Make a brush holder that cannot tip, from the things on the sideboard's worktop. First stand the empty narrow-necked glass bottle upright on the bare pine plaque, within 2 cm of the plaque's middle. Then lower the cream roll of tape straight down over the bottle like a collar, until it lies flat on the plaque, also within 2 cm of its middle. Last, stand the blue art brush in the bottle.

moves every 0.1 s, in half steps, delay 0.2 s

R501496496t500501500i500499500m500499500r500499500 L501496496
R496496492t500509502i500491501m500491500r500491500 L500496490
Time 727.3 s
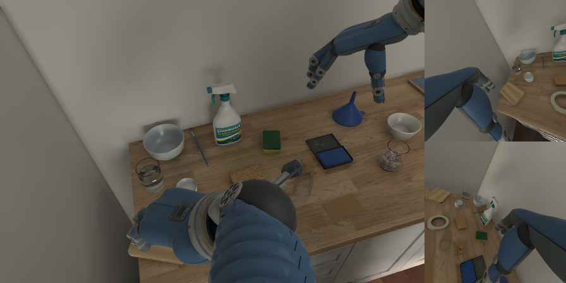C547 R581636428500600500414500551154t526483696i537667699m507668700r478668694e602511327 L476640318500600500586500449153t526517696i537333698m507332700r478331694e503526198

R486498485t500512502i500487501m500488500r500488500 L497498480
R469508469t500515501i500487500m500488500r500488500 L490498460
R449522451t500511500i500488500m500488500r500488500 L483498437
R432540434t500509499i500488500m500488500r500488500 L476496422
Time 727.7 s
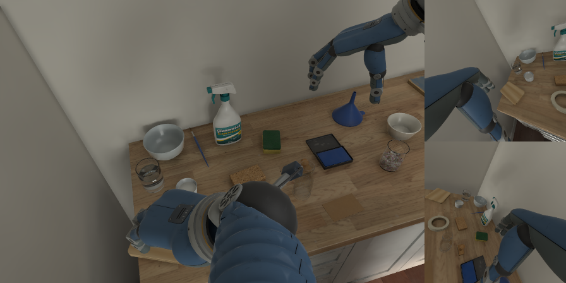C547 R580637427500600500414500552136t527494698i537655700m507657700r478658694e601511326 L476640316500600500586500448153t526517696i537333698m507332700r478331694e503526197

R427552424t500510500i500487500m500488500r500488500 L475496413
R428560420t500512500i500488500m500488500r500488500 L480498424
R433564419t500512500i500488500m500488500r500488500 L485496444
R439568418t500510500i500488500m500488500r500488500 L493498470
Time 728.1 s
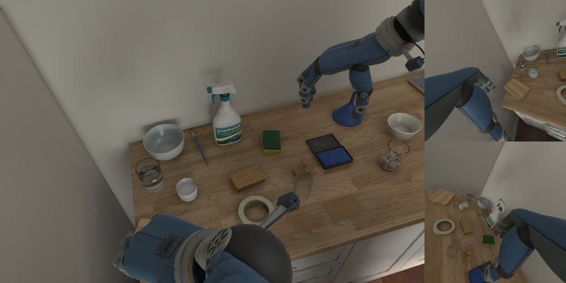C547 R568644416500600500414500552106t527508698i537638700m507642700r478642694e595512319 L471640303500600500586500448153t526517696i537333698m507332700r478331694e501524186

R444570418t500509500i500488500m500488500r500488500 L498498486
R449570419t500510500i500489500m500488500r500488500
R454568418t500509500i500495500m500490500r500495500
R466558432t500509500i500497500m500495500r500495500e464524491
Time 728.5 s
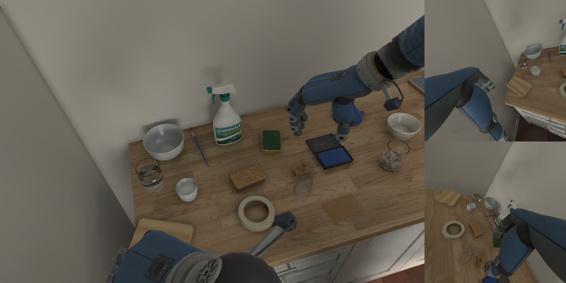C547 R557657402501600500415500552077t527521698i537622700m507626700r478626694e587515313 L470640298500600500586500448153t526517696i537333698m507332700r478331694e499523180

R477542450t500501500i500497500m500499500r500496500e492510511
R489524472499500502500t500508499i500493499m500497499e509500524 L502496497
Rt500502500i500499500m500499500r500499500e511498526
Rt500509499i500497500m500497500
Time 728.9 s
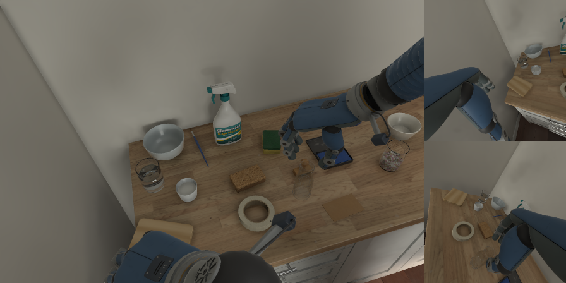C547 R551667391501600501414500552062t527529698i537616700m507619700r478619694e581519309 L470640298500600500586500449153t526517696i537333698m507332700r478331694e500523180

Rt500499500i500503500m500500501
Ri500503500
Rm500501500
hold
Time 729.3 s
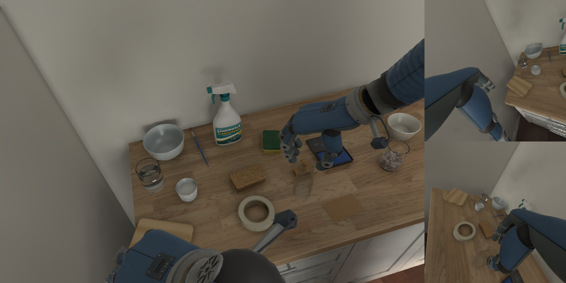C547 R551668391500600500414500552055t527535698i537615699m507616700r478618694e583518311 L470640298500600500586500449153t526517696i537333698m507332700r478331694e500523180

hold
R504494495 L502494494
R504492495
hold
hold
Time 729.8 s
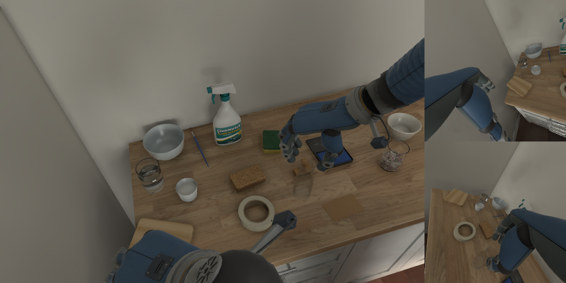C547 R550668391500600500414500552058t527533698i537617699m507617700r478618694e583517311 L470640298500600500586500449153t526517696i537333698m507332700r478331694e500523180

hold
hold
R501508496
R502518494
R502538491
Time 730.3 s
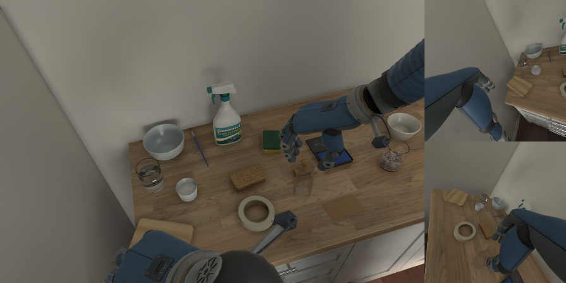C547 R551668390500600500414500552058t527533698i537617699m507617700r478618694e583517311 L470640298500600500586500449153t526517696i537333698m507332700r478331694e500523180

R500548493
R500548493
R501536496
R502518497
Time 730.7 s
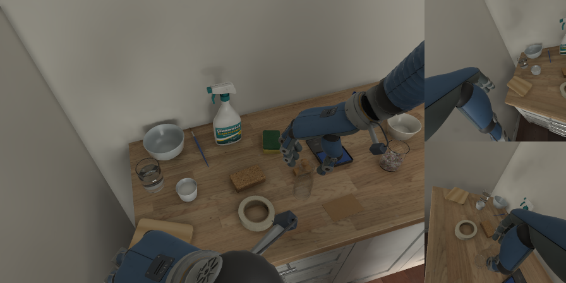C547 R551673390500600500414500552058t527533698i537617699m507617700r478618694e580521313 L470640298500600500586500449153t526517696i537333698m507332700r478331694e500523180

hold
hold
hold
hold
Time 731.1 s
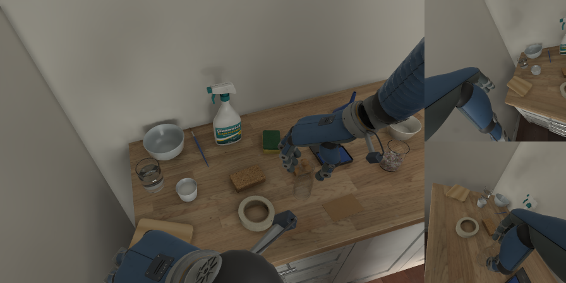C547 R551679390500600500414500552058t527533698i537617699m507617700r478618694e576524316 L470640298500600500586500449153t526517696i537333698m507332700r478331694e500523180

hold
hold
Rt500508500i500492500m500491500r500491500
Rt500512500i500489500m500488500r500488500
Rt500511500i500489500m500488500r500488500
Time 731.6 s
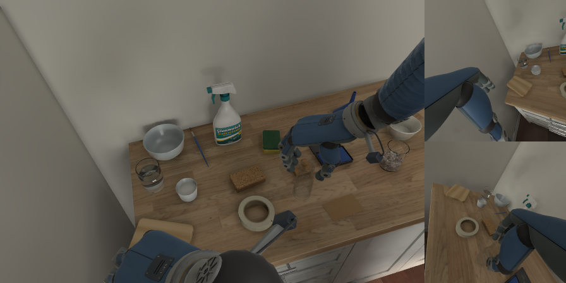C547 R551679390500600500414500552058t527533698i537617699m507617700r478618694e576524316 L470640298500600500586500449153t526517696i537333698m507332700r478331694e500523180

Rt500509500i500489500m500489500r500489500
Rt500496500i500496500m500495500r500495500
Rt500499500i501500500m500499499r500495500
Rt500510498i500497499m500498499r500497500
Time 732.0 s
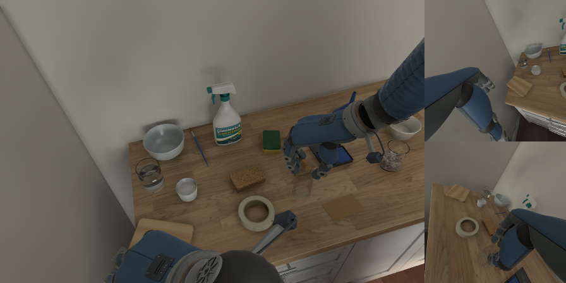C547 R551679390500600500414500552033t527543698i537602700m507602700r478601694e576524316 L470640298500600500586500449153t526517696i537333698m507332700r478331694e500523180

Rt501522495i500491497m500496498
Rt502526493i499487496m500493497
Rm500492497
R501488496t501518495i499489497r500499500
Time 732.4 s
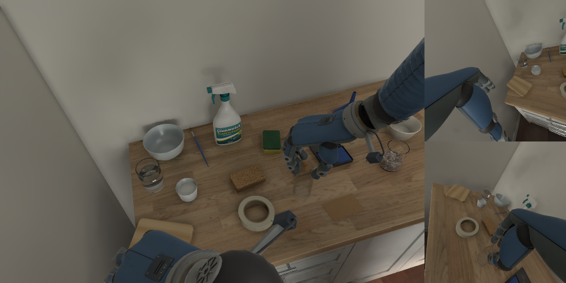C547 R551679390500600500414500552031t527546697i537602699m507603700r478598694e576524316 L470640298500600500586500449153t526517696i537333698m507332700r478331694e500523180

R499474494t500515497i500490498
R481456488500494500500
R451440478500484500500t501517496e521474473
R419436468500476500500t501520494i499491497m501491497
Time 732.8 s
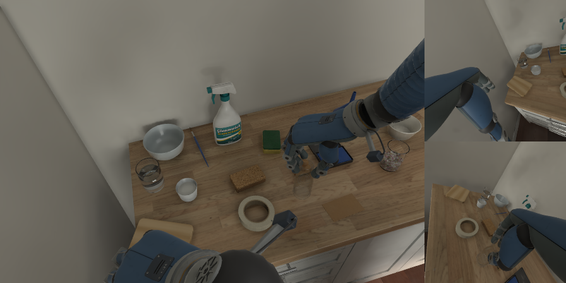C547 R551677390500600500414500552031t527546698i537602700m506603700r478597694e577523315 L470640298500600500586500449153t526517696i537333698m507332700r478331694e500523180

R395446460501472498500t501523494i499490497e519480482
R380458457500472500500t501523493i499489496m501490496e521486506
R374470457502472501500e504500511
R373476459500472503500e482516507
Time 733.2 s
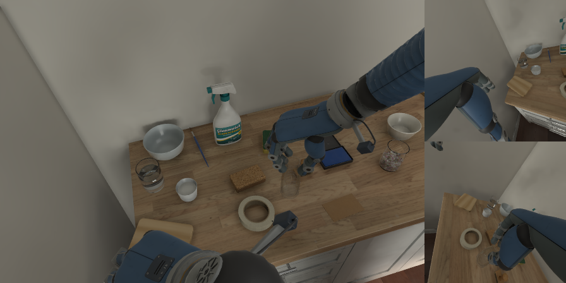C547 R536668384501600500408501539029t527547698i537600699m506603700r478597694e581518309 L470640298500600500586500449153t526517696i537333698m507332700r478331694e500523180

R374482457499472504500
R373488456499474504500e470530517
R371490458501476506500e473530529
R370492459501476506500e463538525
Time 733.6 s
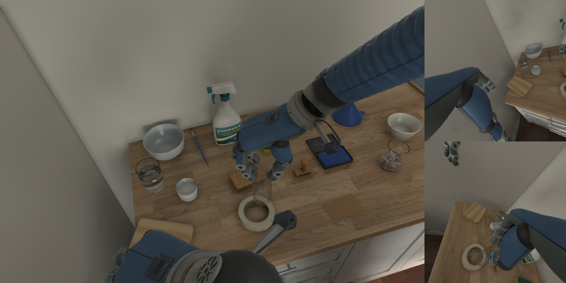C547 R514664378502600500403502523029t527547697i537600699m506603700r478597694e581518308 L470640298500600500586500449153t526517696i537333698m507332700r478331694e500523180

R370492459501476506500e449550514
R370496459501476506500e450556520
R371500458501478506500e451558528
R372502460501480506500e447566527
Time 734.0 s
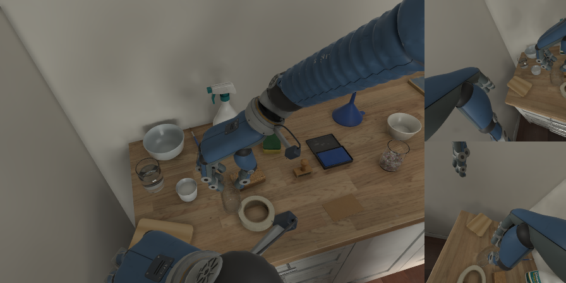C547 R491663371502600500400502508029t527547697i537600699m506603700r478597694e575524310 L470640298500600500586500449153t526517696i537333698m507332700r478331694e500523180

R372502460501480506500e441574521
R373504459501480506500e444578530
R371508458501480506500e443588532
R375510460500480507500
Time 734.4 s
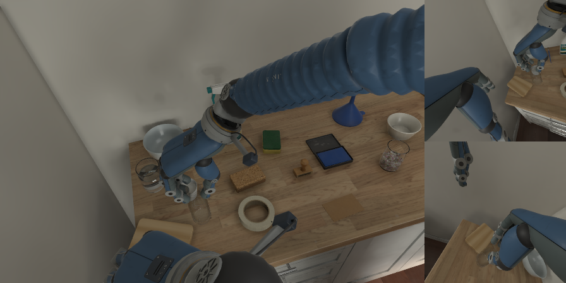C547 R468664364502600500400502495029t527547697i537600699m506603700r478597694e566533311 L470640298500600500586500449153t526517696i537333698m507332700r478331694e500523180

R381512462500480507500
R401516465500482507500t500522494
R429518474501486506500
R462516484501490506500
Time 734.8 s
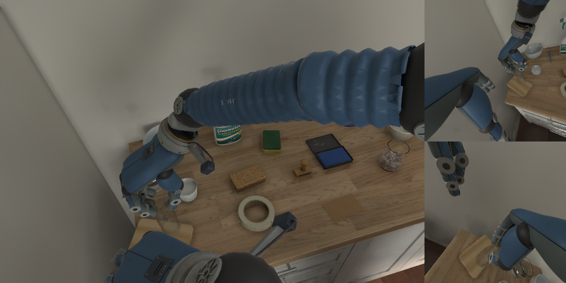C547 R445666357502600500402502482029t527547697i537600699m506603700r478597694e556548313 L470640298500600500586500449153t526517696i537333698m507332700r478331694e500523180

hold
hold
hold
hold
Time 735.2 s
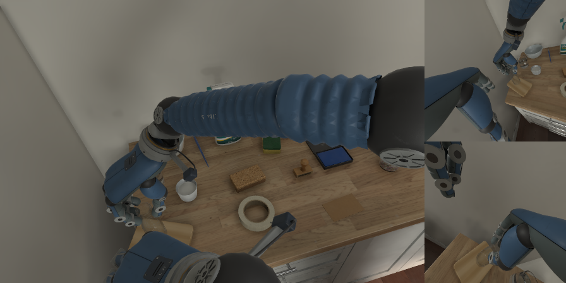C547 R437669355501600500403501476029t527547697i537600699m506603700r478597694e551558314 L470640297500600500586500449153t526517696i537333698m507332700r478331694e500523179

hold
R503498500
hold
R504498501
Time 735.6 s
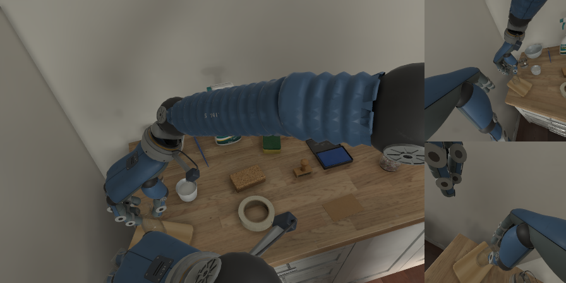C547 R438669355500600500403500476029t527547697i537600699m506603700r478597694e552557315 L470640297500600500586500449153t526517696i537333698m507332700r478331694e500523179

hold
hold
R508506496
R510516493
R512526491
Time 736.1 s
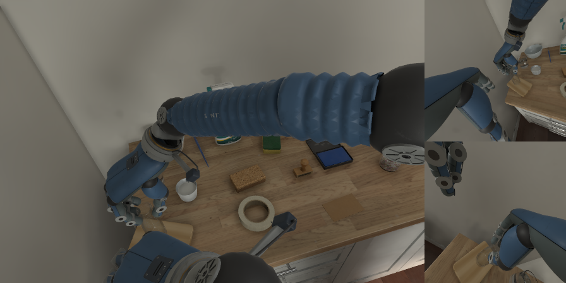C547 R438670355500600500403500476029t527547697i537600699m506603700r478597694e552557315 L470640297500600500586500449153t526517696i537333698m507332700r478331694e500523179

R506524495
R504514498t499522494m501489496
hold
hold
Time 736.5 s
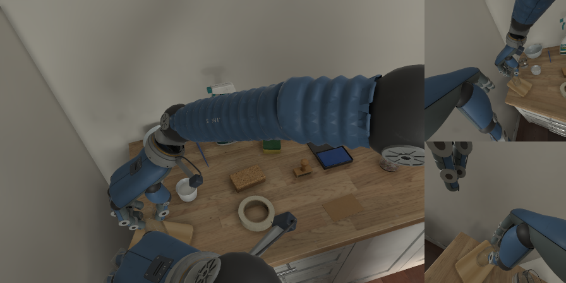C547 R439674354500600500403500476029t527547697i537600699m506603700r478597694e551558315 L470640297500600500586500449153t526517696i537333698m507332700r478331694e500523179

hold
hold
Rt500511497i500495499m501494498
Rt501500500i500500501m500499500
Rt500499500i500501500m500501500r500502500
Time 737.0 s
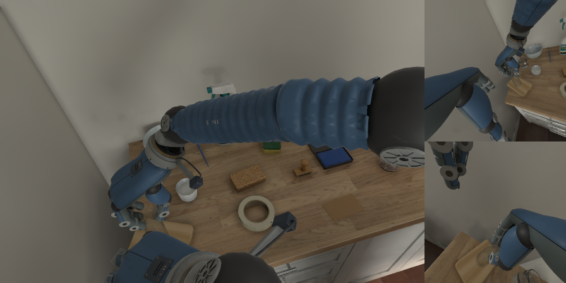C547 R439674354500600500403500476029t526547697i537600699m506603700r478597694e551558315 L470640297500600500586500449153t526517696i537333698m507332700r478331694e500523180

Rt500498500i500503500m500503500r500503500
Rt499497500i500504500m500504500r500505500
Rt500493500i500509500m500508500r500512500
Rt500485500i500516500m500515499r500513500
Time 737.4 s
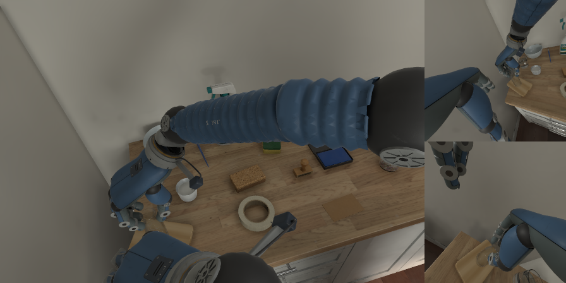C547 R439675354500600500403500476035t526544698i537602699m506606700r478599694e551558315 L470640297500600500586500449153t526517696i537333698m507332700r478331694e500523180

R504496498t500485500i500516500m500513499r500519500
Rt500491500
hold
Rm501501500
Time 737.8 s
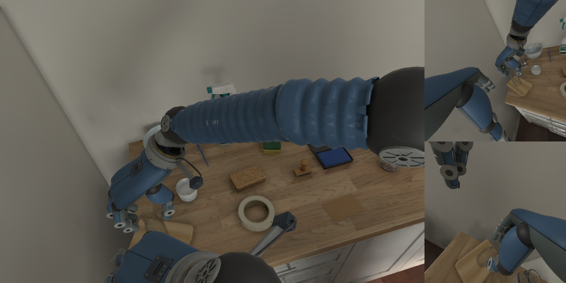C547 R439675354500600500403500476066t526528698i537620699m506621699r478619694e551558315 L470640298500600500586500449153t526517696i537333698m507332700r478331694e500523179

hold
R503488500
R503476500
R510452503497498500500e501504516
R521424509493496500500e509492524
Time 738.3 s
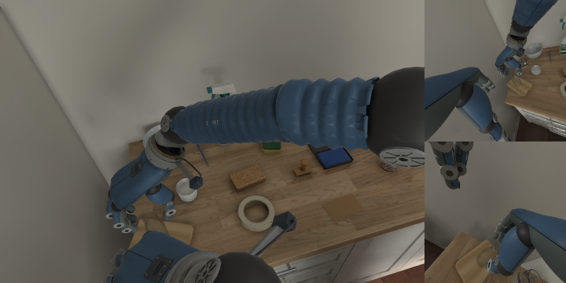C547 R439674354500600500403500476069t526527698i537622699m507622699r478623694e551558315 L470640298500600500586500449153t526517696i537333698m507332700r478331694e500523179

R544418521484494495500e520492550
R576432535475490493500
R603466546467486490500
R619498548463484489500
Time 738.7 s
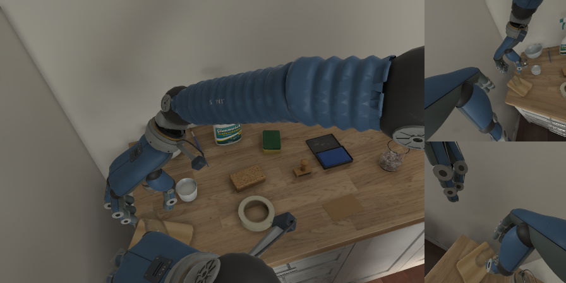C547 R443663355501600495404500474069t526527698i537622699m507623699r478623694e554553317 L470640297500600500586500448153t526517696i537333698m507332700r478331694e500523180

R622520545462484487500
R621536539465484486500
R619546535468486486500
R617554531471486485500e515578592
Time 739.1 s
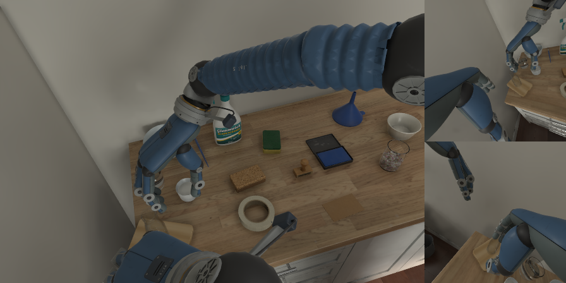C547 R462662362508597476406499465069t526527698i537622699m507623699r478623694e561552332 L470640298500600500586500449153t526517696i537333698m507332700r478331694e500523179

R615560527472486484500e514588588
R611562526474484485500
R611566526476484485500
R608570527476484485500
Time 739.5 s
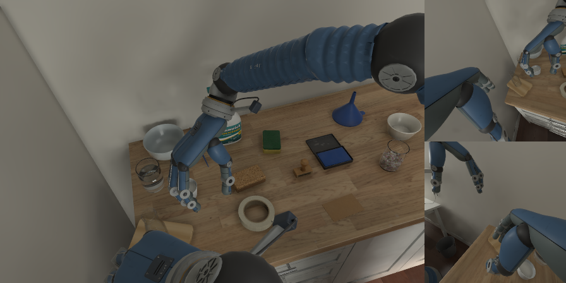C547 R483671367518590461410499457069t526527698i537622699m507623699r478623694e566559347 L470640298500600500586500448153t526517696i537333698m507332700r478331694e500523179

R603570526478484483500
R597572528479484484500
R579564522481486485500
R555552514486490489500
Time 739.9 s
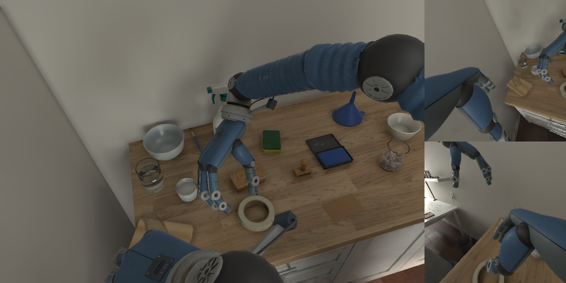C547 R501683372529582451414499448069t526527698i537622699m507623699r478623694e568573358 L470640298500600500586500448153t526517696i537333698m507332700r478331694e500523180

R531532506492494491500
R514514498496496495500
hold
hold
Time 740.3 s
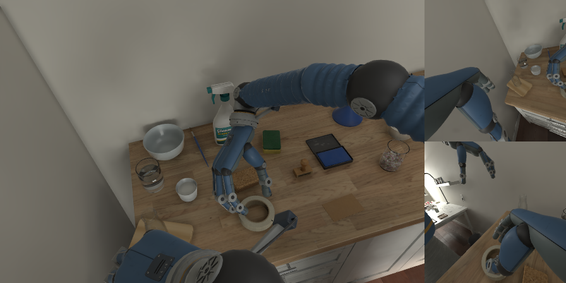C547 R511692375537576446418500443069t526527698i537622699m507623699r478623694e569589364 L470640298500600500586500449153t526517696i537333698m507332700r478331694e500523179

hold
hold
Rt500499500i499503501m500499500
Rt500490502i497514503m500485495r500491497
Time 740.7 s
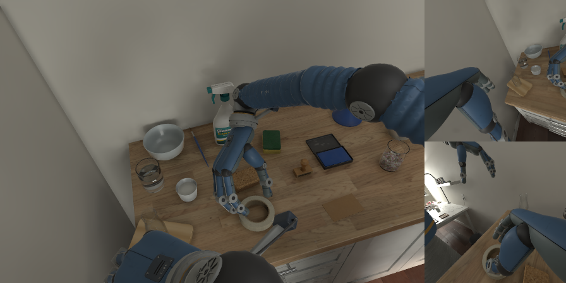C547 R511692375538575446418500443069t526527698i537622699m507623699r478623694e569591364 L470640298500600500586500449153t526517696i537333698m507332700r478331694e500523179

Rt501479502i495523502m501460468r501465480
Rt501466500i492534498m503452437r502448449
Rt501473498i493530495m503469440r503456429
Rt500479496m502490465r502483444
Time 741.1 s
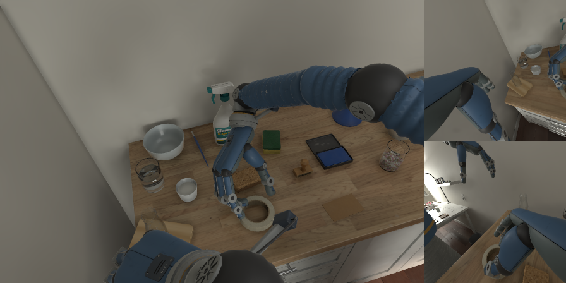C547 R511692375538575446418500443079t526510700i533642702m508589676r479595679e569591364 L470640298500600500586500449153t526517696i537333698m507332700r478331694e500523180

Rm501499483r501497470
Rm500500492r501500488
Rm500501495
Rr500500498
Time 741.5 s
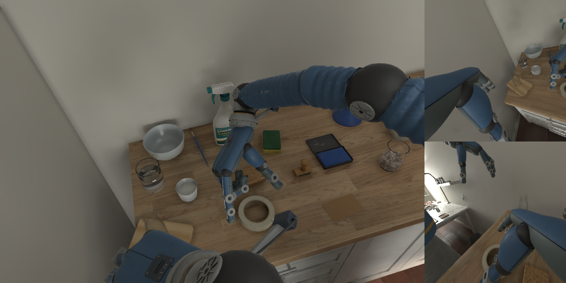C547 R511692375538576446418500443109t527483696i527667697m511570623r481565610e569590364 L470640298500600500586500449153t526517696i537333698m507332700r478331694e500523180

Rm500500499
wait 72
R504510495t500511502i500487503
R506526492
R508552493t500509501
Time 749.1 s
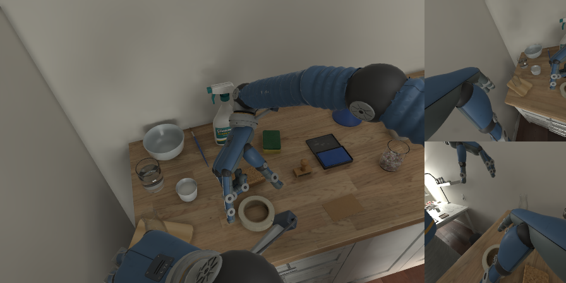C547 R511692375538575446418500443109t527483696i527666698m511570620r482564606e569591364 L470640298500600500586500449153t526517696i537333698m507332700r478331694e500523180

R506566492t499504500
R505564494t500503501i500496501m500500499r500500499
R504550495t500501500i500499500m500500501r500501500e507580510
R504526495t500504500i499497500m500500499r500500499
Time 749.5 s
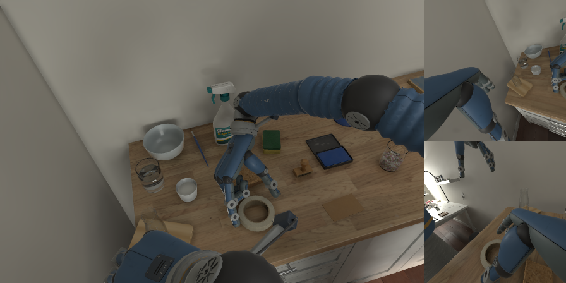C547 R512701375538575446418500443091t526495698i527654700m511570620r482564606e569597365 L470640298500600500586500449153t526517696i537333698m507332700r478331694e500523180

Rt500511501i500491501m500500495r500500496
Rt500499499i500502499m500500501r500500501
Ri500505499m500500502r500500502
R501496496t500494499
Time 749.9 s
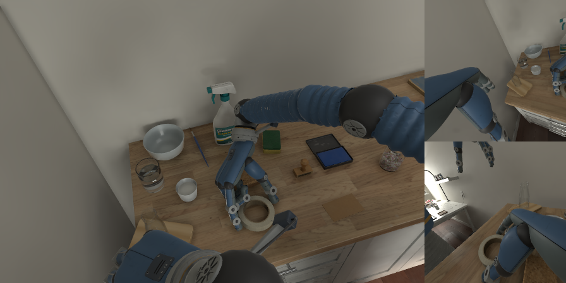C547 R512707375538575446418500443080t527502699i527647701m511570616r482565604e569603366 L470640298500600500586500449153t526517696i537333698m507332700r478331694e500523179

hold
hold
hold
hold
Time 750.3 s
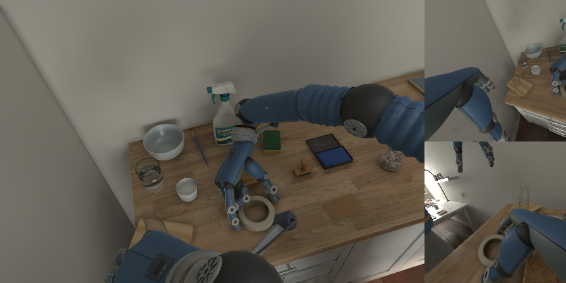C547 R512707375538575446418500443090t526496698i527653700m511570619r482565606e569603366 L470640298500600500586500449153t526517696i537333698m507332700r478331694e500523179

R503494492
R502492491
hold
hold
hold
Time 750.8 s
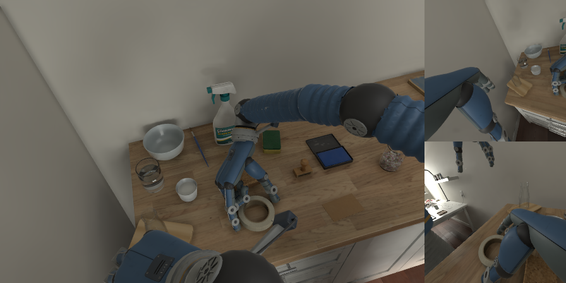C547 R512707374538575446418500443090t526496698i527653700m511570619r482565606e569602366 L470640298500600500586500449153t526517696i537333698m507332700r478331694e500523179

Rt500502500i500499500
Rt500511500i500491500
Rt500512500i500489500
Rt500512500i500490500
Rt500501500i500501500
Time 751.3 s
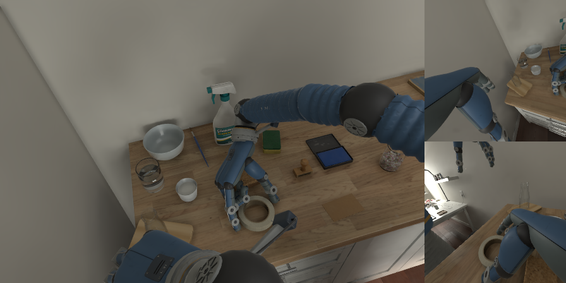C547 R512707374538575446418500443084t527500698i527650700m511570619r482565606e569602366 L470640298500600500586500449153t526517696i537333698m507332700r478331694e500523180

Rt500508500i500493500m500500498r500500498
Rt501517500i501483500m500499495r500500495
Rt501526499i502474499m500499495
Rm500500495r500500495
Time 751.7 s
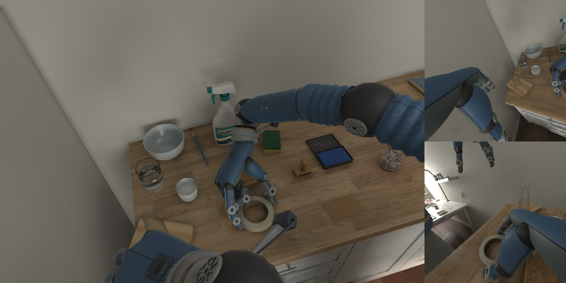C547 R512707374538575446418500443070t527510698i527642700m511570619r482565606e569602366 L470640298500600500586500449153t526517696i537333698m507332700r478331694e500523180

R502484494t501527498i502474499m500500495r500500495
R502470494t501525498i502475499m500500495r500501495
R490442493500508500500t501524499i502476499m500500495r500501496
R473418489500516500500t501522499i501478499m500500495r500501496
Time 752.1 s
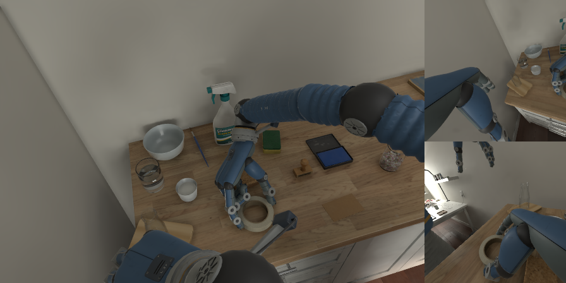C547 R512706374538575446418500443067t526512698i527640700m511570612r482565599e569602366 L470640298500600500586500449153t526517696i537333698m507332700r478331694e500523179

R451400485500524500500t501520500i501480500m500500495r500501496
R435396480500528500500t501519500i501481500m500501496r500501496e501436488
R423398476500530500500t501518500i502482500m500501497r500502497e499442484
R415404476500532500500t501520499i502481500m500502498r500502498e497446478
